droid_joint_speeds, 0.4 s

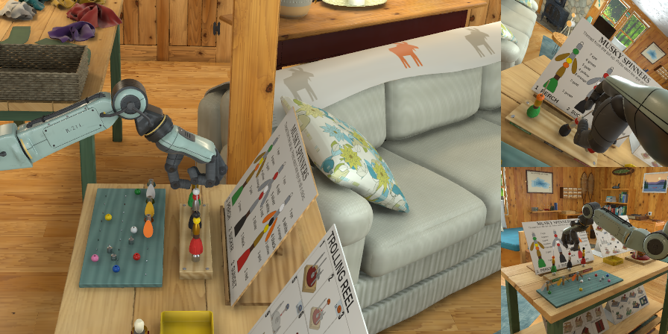R joints 12 31 82 -6 -72 8, 777 -149 1021, 8 -2 -100, 93 -35 8, 13, tips 22 33 129, 23 79 130, 8 52 89, -13 48 79. Torso joints 755. Camera 200 -1578 1865, 39 80 -45, 91 -42 5

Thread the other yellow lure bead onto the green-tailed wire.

[-0.06, 0.08, 0.25, -0.11, -0.35, 0.11, 0.89, 0.000, 0.000, 0.000, 0.000, 0.000, 0.000, 0.000, 0.000, 0.000, 0.000, 0.000, 0.000, 0.000]
